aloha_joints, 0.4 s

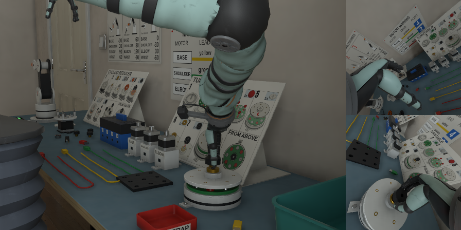R joints 51 62 -71 92 73 -37 27, 510 -248 96, -1 0 -100, 85 53 -1, 29, tips 11 19 104, 20 60 105, 5 59 105. L joints 79 85 -50 113 110 -96 78, 480 292 454, -1 0 -100, -100 0 1, 81, tips 13 10 103, 18 -89 104, 3 -90 105. Torso joints 331. Base. Camera -202 -724 339, 75 64 -16, 64 -76 0
[1.382, 1.485, -0.875, 1.968, 1.921, -1.676, 1.356, 1.00, 0.013, 0.010, 0.103, 0.018, -0.089, 0.104, 0.003, -0.090, 0.105, 0.883, 1.087, -1.234, 1.611, 1.267, -0.647, 0.464, 0.35, 0.011, 0.019, 0.104, 0.020, 0.060, 0.105, 0.005, 0.059, 0.105, 0.331, 0.000, 0.000, 0.000]

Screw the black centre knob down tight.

[1.382, 1.487, -0.874, 1.969, 1.922, -1.676, 1.355, 1.00, 0.013, 0.010, 0.103, 0.018, -0.089, 0.104, 0.003, -0.090, 0.105, 0.715, 0.904, -0.980, 1.739, 0.841, -1.409, 1.706, 0.17, 0.015, 0.034, 0.101, 0.019, 0.050, 0.103, 0.005, 0.051, 0.102, 0.331, 0.000, 0.000, 0.000]
